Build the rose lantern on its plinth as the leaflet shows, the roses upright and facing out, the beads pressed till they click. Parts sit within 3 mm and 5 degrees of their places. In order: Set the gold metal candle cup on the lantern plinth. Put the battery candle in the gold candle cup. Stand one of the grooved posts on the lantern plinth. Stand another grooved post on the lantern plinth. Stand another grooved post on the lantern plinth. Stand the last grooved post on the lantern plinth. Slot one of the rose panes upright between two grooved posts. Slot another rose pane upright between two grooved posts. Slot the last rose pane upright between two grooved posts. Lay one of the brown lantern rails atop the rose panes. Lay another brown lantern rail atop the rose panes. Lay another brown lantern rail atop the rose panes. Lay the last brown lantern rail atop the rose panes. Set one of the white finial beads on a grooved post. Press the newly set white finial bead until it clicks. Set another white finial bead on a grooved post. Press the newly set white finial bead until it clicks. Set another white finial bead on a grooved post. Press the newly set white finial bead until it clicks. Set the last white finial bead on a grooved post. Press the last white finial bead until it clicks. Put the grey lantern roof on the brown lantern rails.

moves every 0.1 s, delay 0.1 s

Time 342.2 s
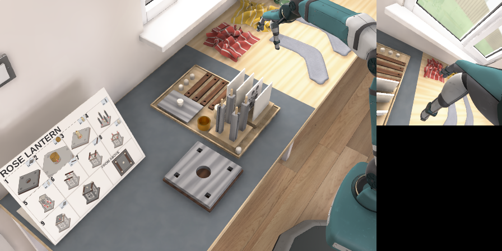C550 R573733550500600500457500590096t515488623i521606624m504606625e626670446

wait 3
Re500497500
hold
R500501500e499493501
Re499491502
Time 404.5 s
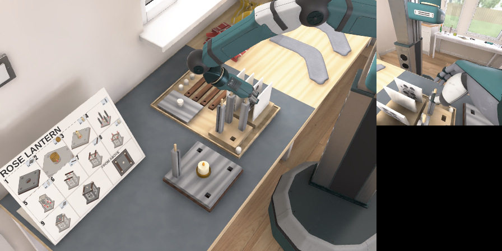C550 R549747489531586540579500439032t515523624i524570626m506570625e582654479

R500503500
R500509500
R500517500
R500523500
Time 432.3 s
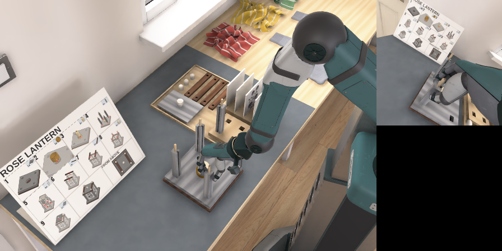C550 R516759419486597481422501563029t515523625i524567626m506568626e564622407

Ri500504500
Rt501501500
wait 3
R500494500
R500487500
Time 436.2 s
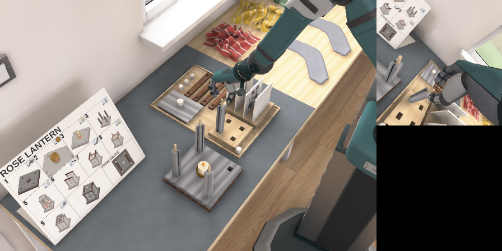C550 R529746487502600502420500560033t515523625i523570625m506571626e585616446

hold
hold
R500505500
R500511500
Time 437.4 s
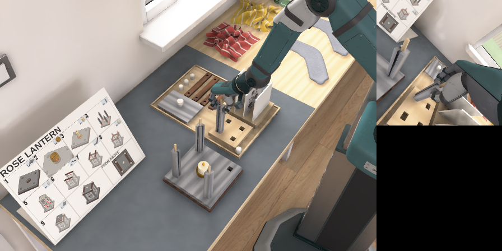C550 R528761487502600501421500561021t516529624i523566625m506565625e579626451

Rt500498500i500496500m500499500
Rt500501500i501500500m500499500
Rt500507498i500499499m500498499
Rt501512497i499498499m500495498
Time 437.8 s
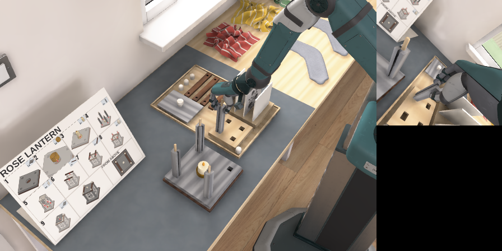C550 R528761487501600501421500561020t515529624i524564625m506564625e579626451

Rt501512497i499496499
Ri499495499m500494498
hold
hold
R502494498t500508498i500496499m499495498
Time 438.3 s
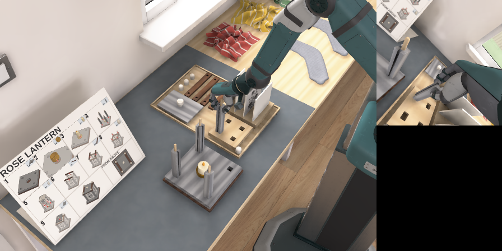C550 R528761487501600501421500561018t516531624i523564625m507563625e579626451

R506488495t500506498i500497499m499496498
R515483487t500505499m500497499
R525480479t500504499i500498500
R530481474i500499500m500498500
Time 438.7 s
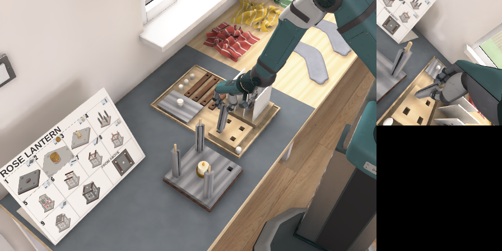C550 R534754483501600502421500561019t516530624i524564625m507563625e583619448

R531484474t500504499i500499500
R524490480
R515494488
R507498494m500498499
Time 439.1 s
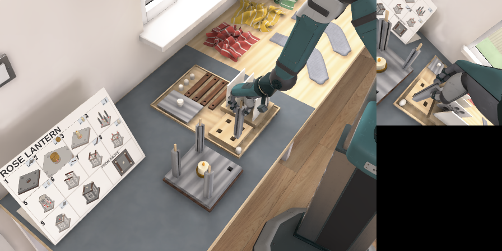C550 R544749474501600502421500561019t516530624i524564625m506563626e588612443

Rt500503500
hold
Rt500503499
Ri500499500 B501500500
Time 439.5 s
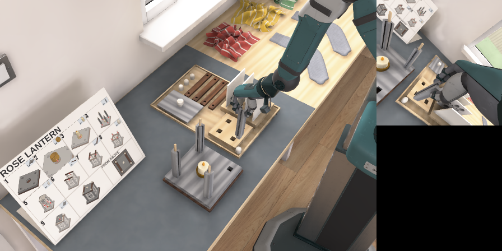C550 R545749474501600501421500561019t515529625i524564625m507563625e588612443

B509500500
B524500499
B540500495
B550499491
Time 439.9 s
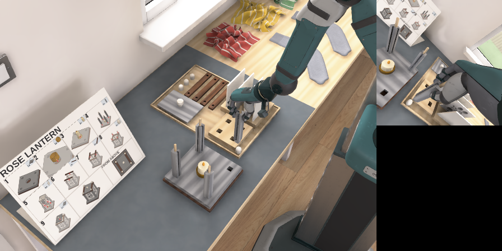C550 R540749465501600501420500560019t515529624i524564626m507563625e583612435

B552499492
B545499493
B532499494
B516499494
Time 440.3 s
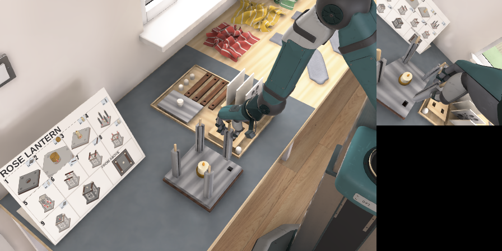C550 R531749449502600502420500560019t515529624i524564626m507563625e574612419

hold
hold
hold
hold
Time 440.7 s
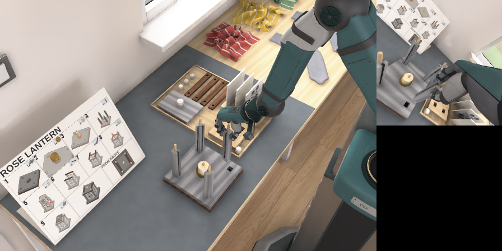C550 R531749450501600501421500561019t515529624i524564626m507563625e574612419

hold
hold
hold
hold
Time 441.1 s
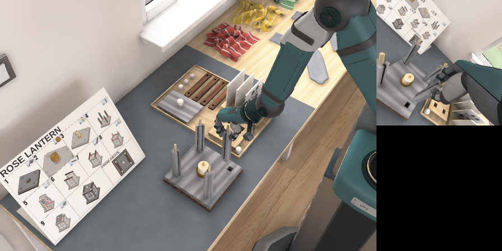C550 R531749449501600501421500561019t515529624i524564626m507563625e574612419

R504500494 B500500500
R508501489501499501500t501503499
R510504487
R510507487501499501500
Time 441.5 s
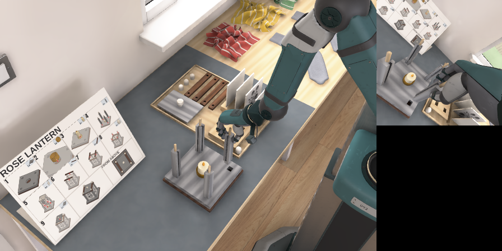C550 R533750446500600502420499560019t516529624i524564626m507563625e574612418

R506508492
R502507497
R500504499
hold
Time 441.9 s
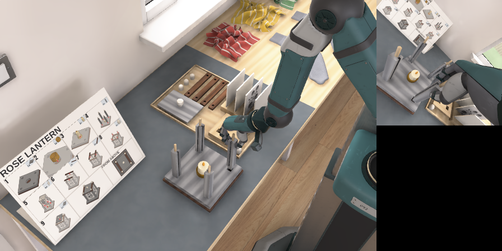C550 R535753444500600503420498560019t516529624i524564626m507563625e572614419

hold
R500500500
hold
R500501500
R500503499501499500500
R499505499
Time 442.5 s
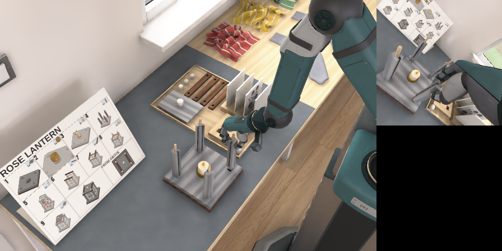C550 R535753444500600503420498560019t516529624i524564626m507563625e571614419

R499507499501499501500
R500508500
R500509500
R500509500500500500500
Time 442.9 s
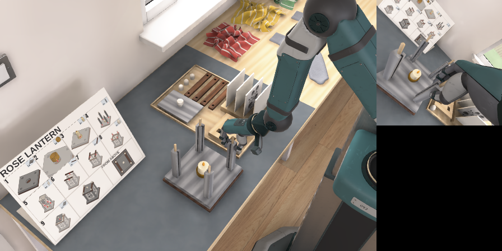C550 R535756443499600504419497559019t516529624i524564626m507563625e569617421

R500509500
R500506500
hold
hold
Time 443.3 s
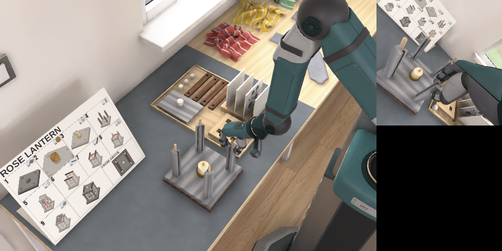C550 R535759443499600504419497559019t516529624i524564626m507563625e567620422

hold
Rt500501500m500499500
Rt500501500i500499500m500499500
Rt500498500i500502500m500502500
Rt500496500i500505500m500505500
Rt500495500i500506500m500505500
Rt500497500i500505500m500505500
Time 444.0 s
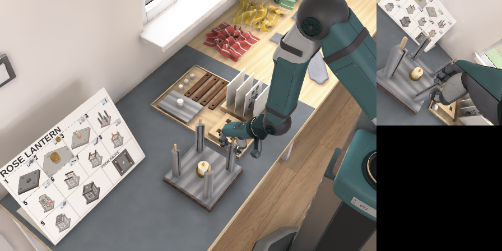C550 R535759443499600504419497559027t516526624i524568626m507567625e567620422

hold
Rt499499500i500501500
hold
hold
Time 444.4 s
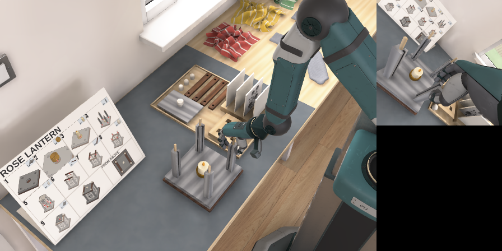C550 R535759443499600504419497559032t515524624i524571626m507570625e567620422

hold
hold
hold
hold
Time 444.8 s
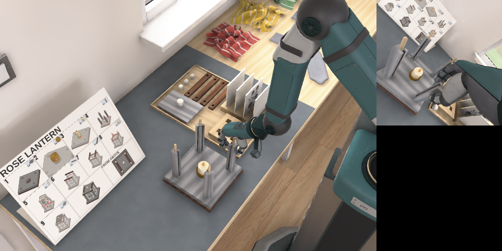C550 R535759443499600504419497559032t515524624i524571626m507570625e567620422

hold
R500494500
R500487500
R500476501
R498467503501499499500
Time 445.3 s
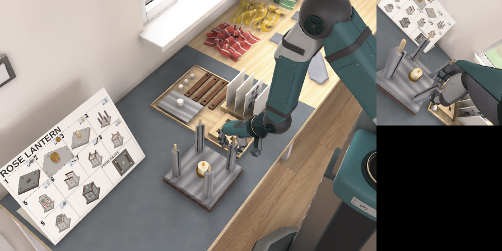C550 R535756443499600504419497559032t515524624i524571626m507570625e571615420

R494461509502497499500
R490462516504496498500
R485477524506494497500
R483496528507493496500
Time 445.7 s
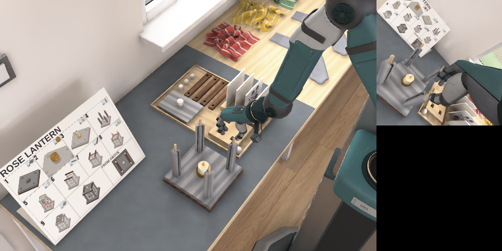C550 R532740448501600508417496555032t515524624i524571626m507570625e579606414

R487508521505495497500
R494511510
R499507502501499500500
hold
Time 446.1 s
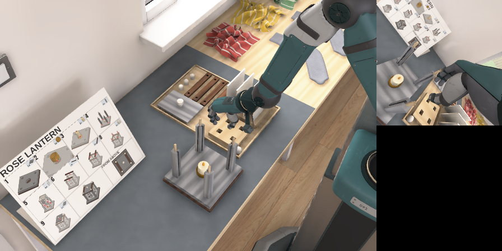C550 R527743456503599514413496550032t515524624i524571626m507570625e576609417

hold
hold
B500500494
B500500484
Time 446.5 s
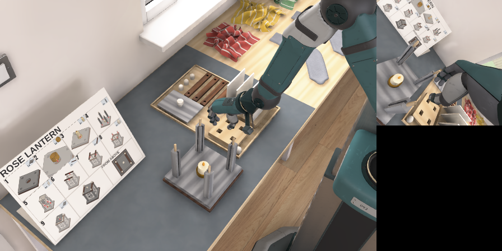C550 R527743456503599514413496549032t515524624i524571626m507570625e576609418

B500500472
R500500501 B500500462
B500500452
R501500500 B500500442
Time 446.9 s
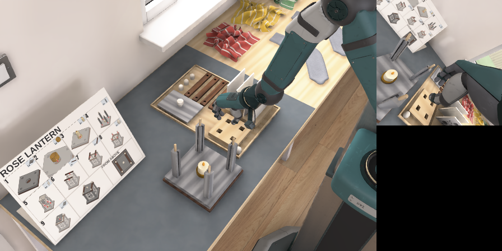C550 R533743464505599514418496557032t515524624i524571626m507570625e579609423

R501500500 B500500434
B500500428
B500500423
B500500420
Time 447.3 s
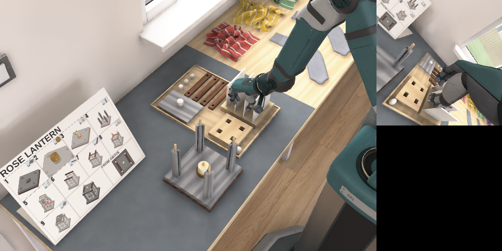C550 R549743481507599513430496572032t515524624i524571626m507570625e586609432

B500500418
B500500418
B500500419
B500500423
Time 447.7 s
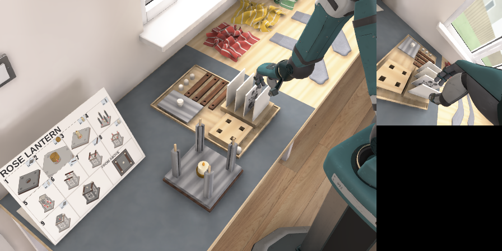C550 R572743498510599511449496586032t515524624i524571626m507570625e596609441

B500500428
B500500434
B500500441
B500500451
